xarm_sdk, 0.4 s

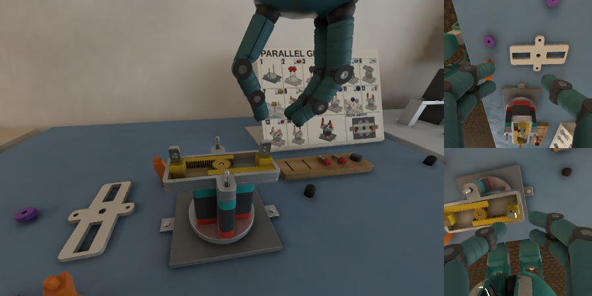R 369 -112 193, 0 3 -100, -15 -99 -3, 24, tips 0 -21 145, 12 20 147, -12 20 147. L 362 230 182, 0 -22 -98, 100 -5 1, 51, tips 0 35 146, 12 -33 147, -12 -33 147. Base. Head -9 30. Camera 197 -14 249, 85 -14 -51, -16 -99 0
right.set_servo_cartesian([369.4, -112.3, 193.4, -178.2, 0.2, -8.6])
right.set_gripper_position(163)
right.move_thumb(0.0, -21.4, 145.0)
right.move_index(11.5, 19.5, 146.5)
right.move_middle(-11.5, 20.2, 146.5)
left.set_servo_cartesian([362.5, 230.3, 181.9, 179.5, 12.6, 87.0])
left.set_gripper_position(346)
left.move_thumb(0.0, 35.1, 146.0)
left.move_index(11.5, -33.4, 146.9)
left.move_middle(-11.5, -33.1, 147.0)
base.move(0.0, 0.0, 0.0)
head.move(-9.3, 30.5)

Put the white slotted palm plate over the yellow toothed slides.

right.set_servo_cartesian([364.9, -136.5, 208.8, -175.0, 2.2, -24.1])
right.set_gripper_position(164)
right.move_thumb(0.0, -21.6, 145.0)
right.move_index(11.5, 19.7, 146.5)
right.move_middle(-11.5, 19.5, 146.4)
left.set_servo_cartesian([402.6, 193.6, 110.5, 180.0, 3.0, 90.6])
left.set_gripper_position(850)
left.move_thumb(0.0, 73.5, 145.9)
left.move_index(11.5, -73.7, 146.4)
left.move_middle(-11.5, -73.4, 146.5)
base.move(0.0, 0.1, 0.0)
head.move(-9.2, 30.5)
